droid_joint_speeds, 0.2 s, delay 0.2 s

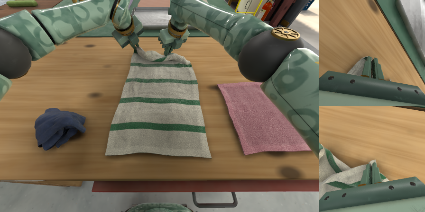R joints 112 -2 -92 29 115 -80 26, 786 -37 818, 33 20 -92, 47 -88 -2, 5. L joints 113 16 -93 58 -127 74 -118, 798 111 845, 54 -8 -84, 47 -79 38, 6. Torso joints 127. Base. Head 0 54. Camera 244 0 1145, 58 0 -81, 0 -100 0

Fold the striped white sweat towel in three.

[0.03, 0.05, -0.02, 0.10, -0.04, 0.02, 0.08, 0.96, 0.00, 0.01, 0.02, 0.00, 0.00, 0.00, 0.04, 0.94, 0.000, 0.000, 0.000, 0.00, 0.00, 0.00]
